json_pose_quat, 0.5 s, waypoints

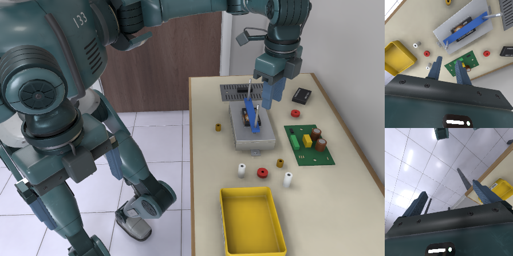R 390 -144 946, 0 0 -100, 0 100 0, 110. L 461 302 911, 1 -1 -100, 4 100 0, 33. Base. Camera 710 -232 1325, -52 54 -66, 74 67 -3
{"right": {"position": [0.390, -0.144, 0.946], "rotation": [0.000, 0.000, -1.000, -0.002], "gripper": 0.110}, "left": {"position": [0.461, 0.302, 0.911], "rotation": [0.006, 0.022, 1.000, -0.003], "gripper": 0.033}, "base": [0.000, 0.000, 0.000]}

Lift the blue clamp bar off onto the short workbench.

{"right": {"position": [0.391, -0.144, 0.946]}, "left": {"position": [0.397, 0.332, 0.873], "rotation": [0.001, 0.387, 0.922, -0.001]}}
